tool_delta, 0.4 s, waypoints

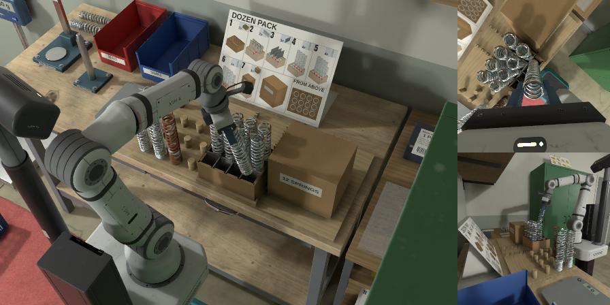R -45 1001 900, 22 97 7, 27 1 -96, 40. Base. Camera 1300, -4 77 64, 100 5 0

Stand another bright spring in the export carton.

R509507504499502499492
